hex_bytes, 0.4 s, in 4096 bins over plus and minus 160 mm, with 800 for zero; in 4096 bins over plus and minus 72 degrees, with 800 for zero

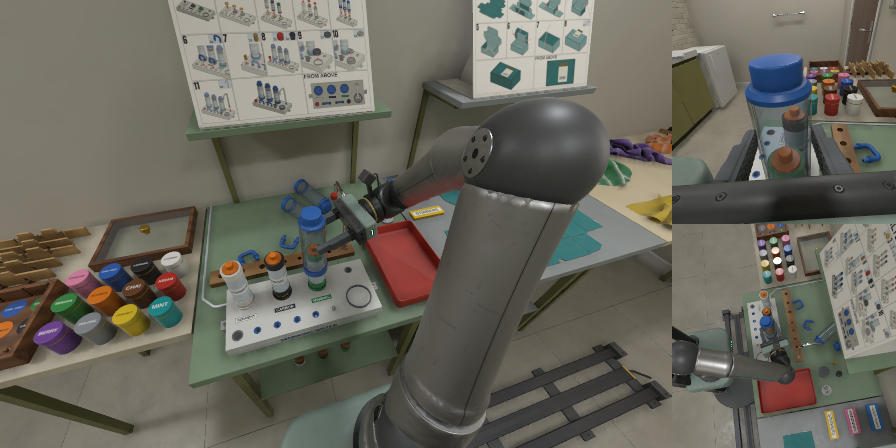R -43 401 377, -87 22 -43, -45 -1 90, 56. Base. Camera 603, 0 69 73, 100 0 0

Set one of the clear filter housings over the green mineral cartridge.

55F7F9897800800800999800800800
